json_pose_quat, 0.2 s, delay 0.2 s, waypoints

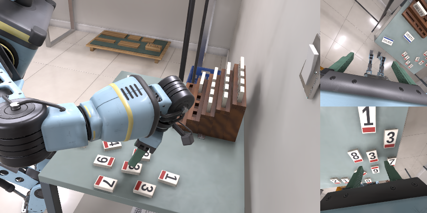R 446 -439 70, -36 14 -92, -35 -94 0, 60. L 474 154 384, 0 0 -100, 0 -100 0, 110. Base. Camera 356 -959 594, 22 79 -58, 97 -21 8
{"right": {"position": [0.446, -0.439, 0.070], "rotation": [0.036, -0.965, 0.177, 0.191], "gripper": 0.060}, "left": {"position": [0.474, 0.154, 0.384], "rotation": [0.000, 1.000, 0.001, 0.000], "gripper": 0.110}, "base": [0.000, 0.000, 0.000]}

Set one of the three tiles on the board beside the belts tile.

{"right": {"position": [0.446, -0.440, 0.022], "rotation": [0.036, -0.965, 0.180, 0.190], "gripper": 0.043}}
